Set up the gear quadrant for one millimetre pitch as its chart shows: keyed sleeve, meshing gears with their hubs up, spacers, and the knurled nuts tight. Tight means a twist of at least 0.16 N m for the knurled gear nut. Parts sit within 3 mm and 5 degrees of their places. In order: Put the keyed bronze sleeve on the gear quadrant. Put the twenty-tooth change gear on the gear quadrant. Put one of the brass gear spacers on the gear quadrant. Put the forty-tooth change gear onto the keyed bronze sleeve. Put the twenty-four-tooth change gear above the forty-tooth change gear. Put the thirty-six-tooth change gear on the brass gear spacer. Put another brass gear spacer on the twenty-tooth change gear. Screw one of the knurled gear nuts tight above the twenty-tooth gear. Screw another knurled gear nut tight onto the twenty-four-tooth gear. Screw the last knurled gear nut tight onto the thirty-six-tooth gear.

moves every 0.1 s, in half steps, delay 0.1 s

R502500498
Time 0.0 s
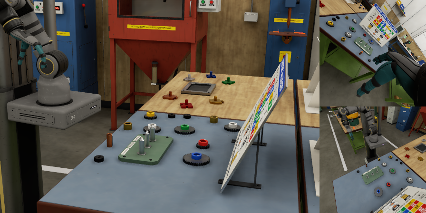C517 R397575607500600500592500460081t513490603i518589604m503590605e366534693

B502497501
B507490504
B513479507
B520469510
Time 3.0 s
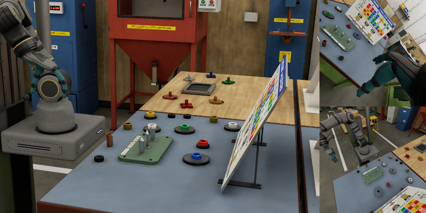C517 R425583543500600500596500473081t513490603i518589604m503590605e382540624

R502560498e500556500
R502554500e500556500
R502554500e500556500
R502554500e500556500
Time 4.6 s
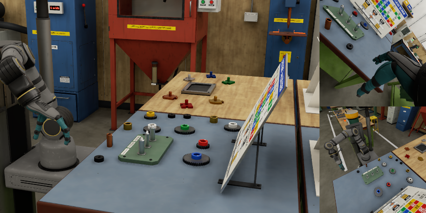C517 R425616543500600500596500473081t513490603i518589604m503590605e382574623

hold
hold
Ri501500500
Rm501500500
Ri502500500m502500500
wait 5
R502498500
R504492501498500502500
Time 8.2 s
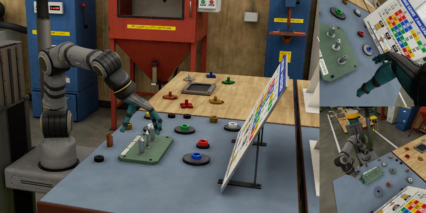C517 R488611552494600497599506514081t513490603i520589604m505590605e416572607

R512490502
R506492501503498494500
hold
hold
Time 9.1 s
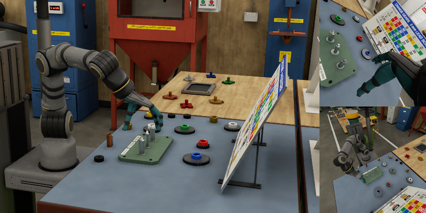C517 R488610554500600500599500516081t513491604i520584605m505587605e414572607

R413516598502522500500i500489500m500488500
R403518608502528500500t500506499i500489500m500488500
R400520610502528500500t500503498i500496500m500488500
R405522605500526500500t500507499i500495500m500495500
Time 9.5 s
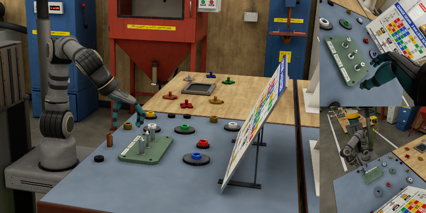C517 R475612569500600500600500506054t513504605i520569606m505572605e417569635

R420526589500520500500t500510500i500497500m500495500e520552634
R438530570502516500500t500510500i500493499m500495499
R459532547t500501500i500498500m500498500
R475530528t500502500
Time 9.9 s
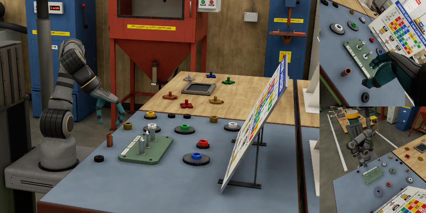C517 R462616583501600499600499493038t513513605i520563605m505564605e421576659

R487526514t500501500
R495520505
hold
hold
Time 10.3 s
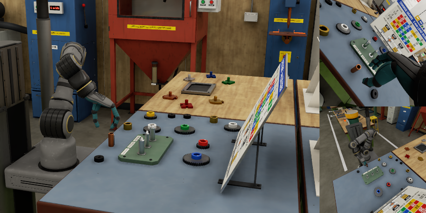C517 R458620587500600500600500491036t513515605i520563606m505563605e420579663

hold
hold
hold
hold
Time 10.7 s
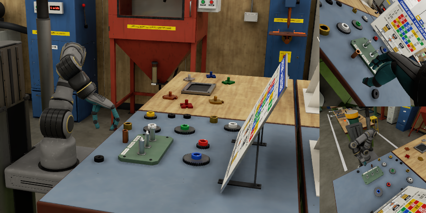C517 R458621587500600500600500491036t513515605i520563606m505564605e420579663

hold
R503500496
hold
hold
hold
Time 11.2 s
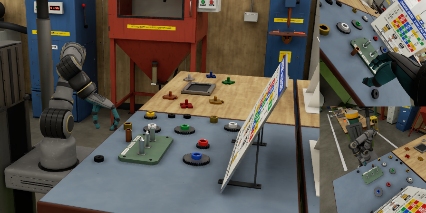C517 R458621587500600500600500491036t513515605i520563606m505564605e420579663

R500482500
R500464500
R500452500e504500499
R500452498
R500466498
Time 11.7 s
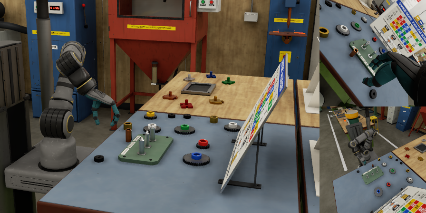C517 R458617587500600500600500491036t513515605i520563606m505564605e420579663

hold
hold
hold
hold
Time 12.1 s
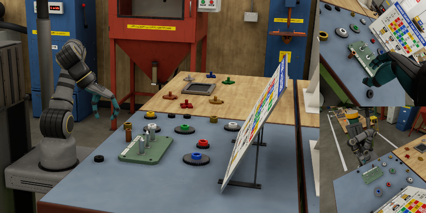C517 R458613587500600500600500491036t513515605i520563606m505564605e421579662

hold
R503500496500500502500
R506498489499498504500
R514496478501494508500
R523494466502490511500e485470448
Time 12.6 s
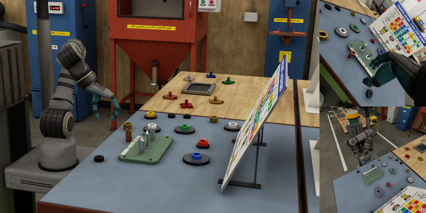C517 R459613587499600500600501491036t513515605i520563606m505564605e421578662

R531492455504488513500e479462427
R541490443504484513500e475458406
R553490433502482511500e476460388
R565490425501480508500e479468374
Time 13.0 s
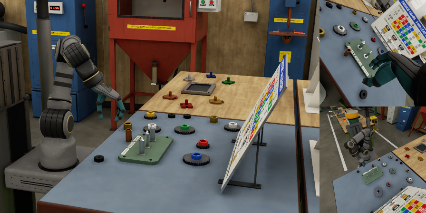C517 R463611579492600502600508499036t513515605i520563606m505564605e418573652

R573490422499478504500
R580492419498480498500
R582492420497482493500
R582494422498486487500
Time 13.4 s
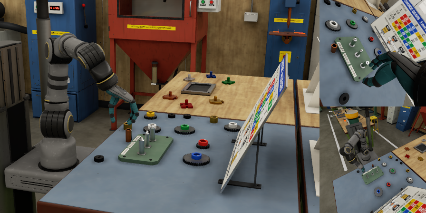C517 R475610567489599501599511510036t513515605i520563606m505564605e415568631

R575496426499490486500
R565498435499494484500
R553500447499498486500e502524423
R538500462500500488500
